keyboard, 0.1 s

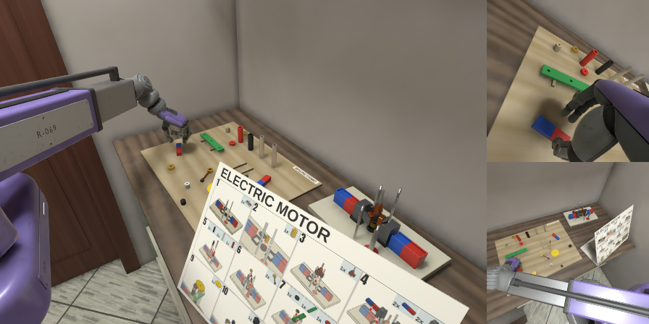R -258 522 920, -10 99 -2, 97 10 20, 32, tips 15 24 122, 24 71 123, 6 71 123, -9 31 78, -18 32 70. Base. Camera 584, -2 57 82, 100 3 0

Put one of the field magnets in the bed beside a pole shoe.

> f9 x4 thumb 0 4 0 index 0 -2 0 middle 0 -3 0
